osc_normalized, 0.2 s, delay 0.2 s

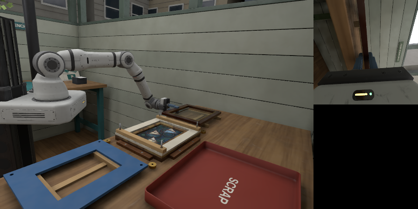R 725 210 26, 71 -70 1, -1 0 100, 17. Base. Camera 466 -892 351, 11 96 -26, 99 -10 5

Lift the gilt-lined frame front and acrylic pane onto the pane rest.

[0.000, 0.000, 0.000, 0.000, 0.000, 0.000, 0.42, 0.000, 0.000, 0.000]
